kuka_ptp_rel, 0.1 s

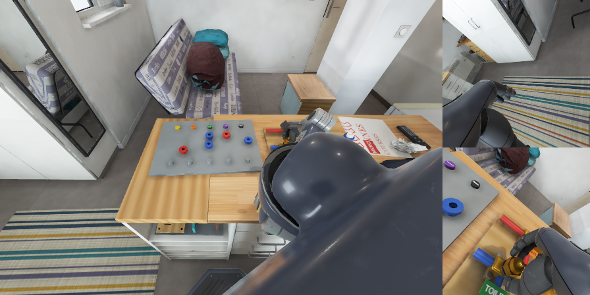R joints 67 31 16 86 14 -87 -36, 257 -662 987, -1 0 -100, 73 -69 -1, 34, tips 16 23 124, 24 72 125, 6 71 125, -10 40 61, -22 40 55. L joints 89 54 -77 120 50 -82 18, 422 330 1065, 0 0 -100, -100 0 0, 96, tips 15 12 123, 21 -106 124, 4 -106 125, -13 -107 122, -28 -104 102. Torso joints 690. Base. Head -45 48. Camera 88 -56 1549, 47 -47 -74, -71 -71 0

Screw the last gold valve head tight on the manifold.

R: PTP_REL {A1 2.59, A2 3.81, A3 -1.30, A4 -6.26, A5 3.97, A6 -4.53, A7 -10.91}
R: GRIP(23.9)
R: SET_index({index_x 0.0, index_y -1.0, index_z 0.0})
R: SET_middle({middle_x 0.0, middle_y -1.0, middle_z 0.0})
